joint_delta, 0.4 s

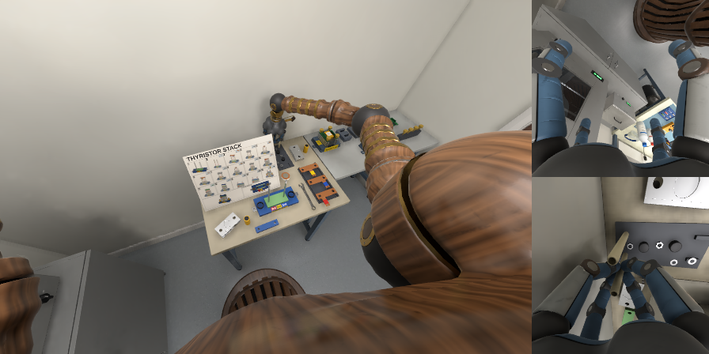R joints 45 76 -101 71 75 -67 -104, 836 -369 90, 17 -1 -99, -69 71 -12, 9, tips 0 -14 180, 14 0 180, 0 15 181, -15 0 180. L joints 7 110 60 143 -126 -91 -66, 128 526 514, 0 0 -100, 0 -100 0, 195, tips 0 110 179, 110 0 179, 0 -110 179, -110 0 179. Torso joints 477. Base. Head -22 55. Camera 104 -27 850, 53 -22 -82, -38 -93 0

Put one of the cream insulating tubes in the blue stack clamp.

R503505504506502494502491t500520486i472500479m500470479r530500479 B500500500 E500500
